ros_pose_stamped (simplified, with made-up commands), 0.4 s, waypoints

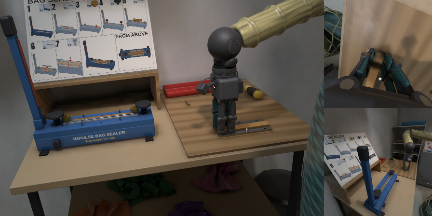R 515 -246 34, 0 0 -100, 80 -60 0, 28. Base. Camera 80 422 435, 66 -64 -40, -72 -69 -7
pose: {position: {x: 0.5149, y: -0.2459, z: 0.0338}, orientation: {x: 0.893, y: 0.449, z: 0.000, w: 0.001}}
gripper: {position: 0.0280}
base: {forward: 0.0000, left: 0.0000, turn_left: 0.000}

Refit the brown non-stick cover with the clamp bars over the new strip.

pose: {position: {x: 0.5150, y: -0.2463, z: 0.0335}, orientation: {x: 0.895, y: 0.446, z: 0.001, w: 0.005}}
gripper: {position: 0.0000}
